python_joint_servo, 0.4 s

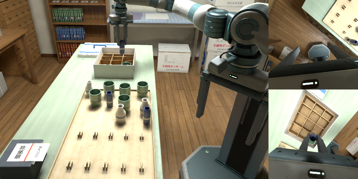R joints 87 118 -77 104 -86 99 98, 219 -741 183, 0 0 -100, -93 36 0, 31. L joints 95 24 -74 104 -81 106 -98, 550 67 257, 0 0 -100, 0 -100 0, 128. Torso joints 656. Base. Camera 1013 223 632, -58 -62 -53, -73 68 0
right.servo_j([1.510, 2.056, -1.349, 1.822, -1.500, 1.724, 1.717])
right.gripper.move(0.031)
left.servo_j([1.660, 0.414, -1.287, 1.816, -1.409, 1.858, -1.704])
left.gripper.move(0.128)
torso.move(0.656)
base.move(0.000, 0.000, 0.000)

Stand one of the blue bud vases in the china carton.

right.servo_j([1.518, 2.199, -1.384, 1.675, -1.526, 1.710, 1.505])
right.gripper.move(0.022)
left.servo_j([1.656, 0.414, -1.290, 1.818, -1.413, 1.855, -1.704])
torso.move(0.659)
